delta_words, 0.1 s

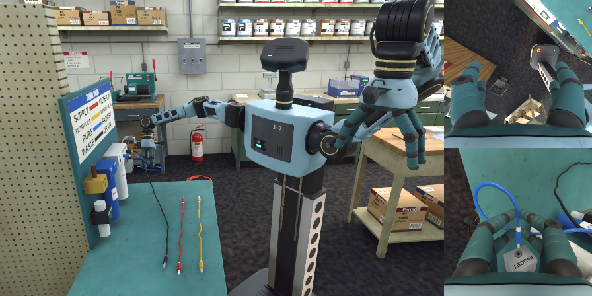R -377 598 1313, 6 87 -50, 8 -50 -86, 1, tips 19 -8 132, 19 9 132, -19 12 131, -19 -11 131. L 293 195 497, 0 100 0, -65 0 76, 112, tips 19 66 131, 19 -66 131, -19 -66 131, -19 66 131. Base. Camera 724, 0 36 93, 100 0 0

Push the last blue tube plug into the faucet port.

R left 3 down 1 tipaway 0 close 1t500534476i500456462m500457467r500542467 L right 1 tipaway 0 B500500500
